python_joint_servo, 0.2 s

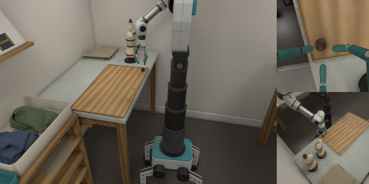R joints 62 90 -101 108 -105 53 -110, 289 -456 883, 0 0 -100, 69 -73 0, 46, tips 0 -30 200, 26 15 199, -25 15 200. Torso joints 529. Base. Camera 44 1159 1652, 15 -83 -55, -99 -16 -3
arm.servo_j([1.086, 1.573, -1.771, 1.882, -1.828, 0.926, -1.927])
arm.gripper.move(0.046)
arm.move_thumb(0.000, -0.030, 0.200)
arm.move_index(0.026, 0.015, 0.199)
arm.move_middle(-0.025, 0.015, 0.200)
torso.move(0.529)
base.move(0.000, 0.000, 0.000)

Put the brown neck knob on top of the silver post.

arm.servo_j([1.051, 1.534, -1.792, 1.859, -1.859, 0.877, -1.907])
arm.move_middle(-0.026, 0.015, 0.200)
